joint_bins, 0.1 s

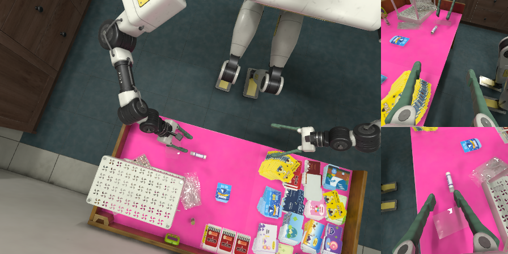R joints 83 47 -54 91 -62 -2 -152, 607 -219 72, 9 60 -79, 100 -7 6, 50. L joints 59 57 -48 115 -38 0 -147, 485 163 100, 18 -79 -59, -98 -19 -5, 124. Torso joints 156. Camera 709 -170 1080, -18 -5 -98, -28 96 0

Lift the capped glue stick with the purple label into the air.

136 119 124 114 122 130 124 104 128 128 128 128 128 128 128 255 128
